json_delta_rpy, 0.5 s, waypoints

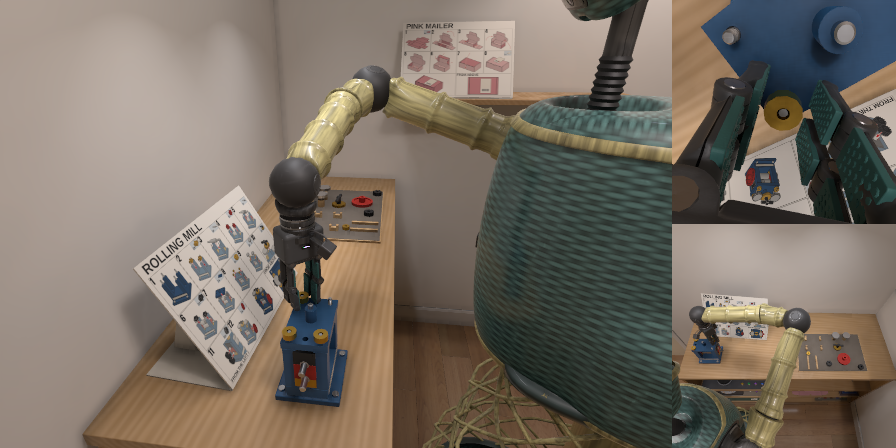R 457 290 166, 0 0 -100, 40 92 0, 32. Base. Camera 43 771 624, 51 -74 -44, -83 -56 -1

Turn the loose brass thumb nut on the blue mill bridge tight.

{"arm": {"position": {"x": 0.0, "y": -0.2, "z": -0.3}, "grip": 0.09}}
